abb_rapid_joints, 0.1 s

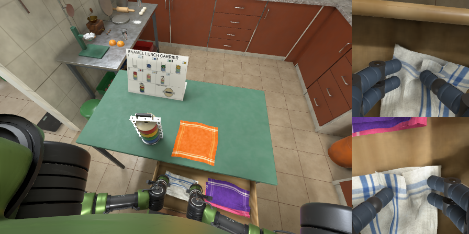R joints -78 -31 106 -42 -71 -89, 183 -67 729, 0 0 -100, -100 0 0, 40, tips 0 -29 146, 12 28 147, -12 28 147. L joints -71 -36 108 -43 -64 -92, 192 104 729, 0 0 -100, 100 0 0, 22, tips 0 20 146, 12 -19 147, -12 -19 147. Torso joints 679. Base. Camera 98 14 1670, 52 11 -85, 21 -98 0
T_ROB_R: MoveAbsJ [-78.1,-31.3,105.7,-41.8,-70.6,-88.6], vmax, fine, tool0;
T_ROB_R: g_MoveTo 40.4;
T_ROB_R: Set_thumb [0.0,-29.4,145.6];
T_ROB_R: Set_index [11.5,28.3,146.6];
T_ROB_R: Set_middle [-11.5,27.8,147.0];
T_ROB_L: MoveAbsJ [-70.9,-36.0,107.8,-42.7,-63.8,-92.5], vmax, fine, tool0;
T_ROB_L: g_MoveTo 22.0;
T_ROB_L: Set_thumb [0.0,20.0,145.7];
T_ROB_L: Set_index [11.5,-19.0,146.9];
T_ROB_L: Set_middle [-11.5,-19.2,146.9];
Set_torso [678.7];
Set_base [0.0,0.0,0.0];

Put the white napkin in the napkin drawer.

T_ROB_R: MoveAbsJ [-78.0,-30.9,104.5,-42.0,-69.9,-88.0], vmax, fine, tool0;
T_ROB_R: g_MoveTo 40.2;
T_ROB_R: Set_thumb [0.0,-29.5,145.6];
T_ROB_R: Set_index [11.5,28.6,146.6];
T_ROB_R: Set_middle [-11.5,27.2,147.0];
T_ROB_L: MoveAbsJ [-70.8,-35.6,106.5,-43.0,-63.1,-91.9], vmax, fine, tool0;
T_ROB_L: g_MoveTo 22.5;
T_ROB_L: Set_thumb [0.0,20.4,146.0];
T_ROB_L: Set_index [11.5,-19.1,147.0];
T_ROB_L: Set_middle [-11.5,-19.1,146.9];
